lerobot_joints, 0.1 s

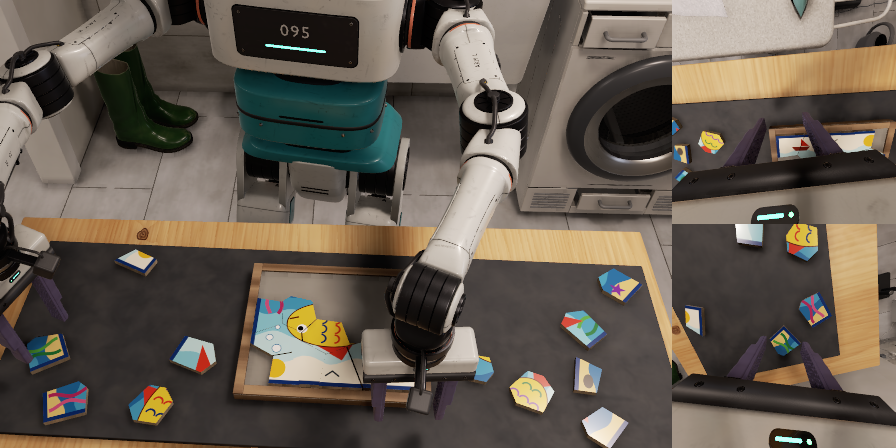R joints 90 23 -75 43 -100 100 -57, 629 -271 74, 0 0 -100, 97 -25 0, 64. L joints 98 18 -100 33 -79 93 27, 644 260 75, 0 0 -100, 22 -98 0, 68. Torso joints 356. Base. Camera 1047 241 916, -63 -12 -76, -19 98 0
{"right_j1.pos": 90.5, "right_j2.pos": 23.4, "right_j3.pos": -75.5, "right_j4.pos": 42.8, "right_j5.pos": -100.5, "right_j6.pos": 100.3, "right_j7.pos": -57.2, "right_grip.pos": 50, "left_j1.pos": 98.4, "left_j2.pos": 17.5, "left_j3.pos": -100.4, "left_j4.pos": 32.6, "left_j5.pos": -79.2, "left_j6.pos": 92.6, "left_j7.pos": 27.2, "left_grip.pos": 53, "t1.pos": 356.2, "forward.pos": 0.0, "left.pos": 0.0, "turn_left.pos": 0.0}

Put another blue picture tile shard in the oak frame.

{"right_j1.pos": 90.5, "right_j2.pos": 23.4, "right_j3.pos": -75.5, "right_j4.pos": 42.9, "right_j5.pos": -100.5, "right_j6.pos": 100.4, "right_j7.pos": -57.0, "right_grip.pos": 50, "left_j1.pos": 98.4, "left_j2.pos": 17.7, "left_j3.pos": -100.4, "left_j4.pos": 32.7, "left_j5.pos": -79.2, "left_j6.pos": 92.5, "left_j7.pos": 27.1, "left_grip.pos": 53, "t1.pos": 356.2, "forward.pos": 0.0, "left.pos": 0.0, "turn_left.pos": 1.4}
